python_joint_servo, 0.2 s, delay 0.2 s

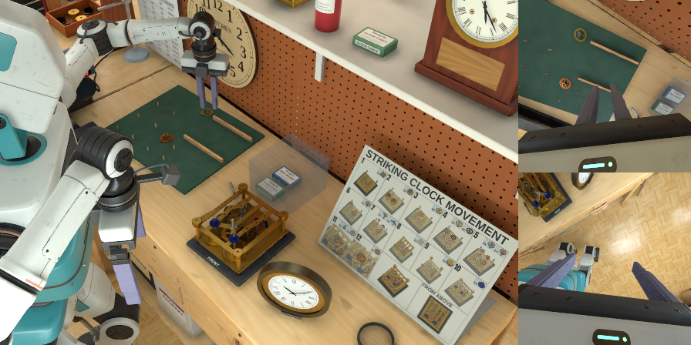R joints 158 55 -114 109 -43 110 -125, 301 -265 411, 0 0 -100, 0 -100 0, 128. L joints 91 77 -82 89 -90 98 -95, 435 493 164, 0 -1 -100, 96 -29 0, 25. Torso joints 352. Base. Camera 465 -866 1199, 6 71 -70, 100 -10 -1
right.servo_j([2.761, 0.953, -1.982, 1.901, -0.753, 1.917, -2.188])
right.gripper.move(0.128)
left.servo_j([1.582, 1.335, -1.439, 1.550, -1.564, 1.714, -1.652])
left.gripper.move(0.025)
torso.move(0.352)
base.move(0.000, 0.000, 0.000)

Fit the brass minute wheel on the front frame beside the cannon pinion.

right.servo_j([2.761, 0.953, -1.983, 1.902, -0.753, 1.917, -2.187])
left.servo_j([1.561, 1.372, -1.539, 1.236, -1.581, 1.591, -2.003])
